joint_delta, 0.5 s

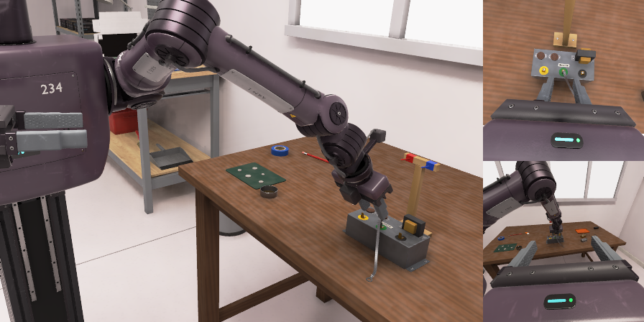R joints 28 26 5 144 -74 1 -99, 367 -5 377, 29 95 -7, 95 -29 10, 110. L joints 118 -12 128 102 17 16 76, 465 568 115, 4 57 -82, 100 -7 0, 38. Torso joints 683. Camera 916 -171 555, -72 58 -38, 63 78 2

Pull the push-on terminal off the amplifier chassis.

R499500501501500501500500 L440560503440491473504500
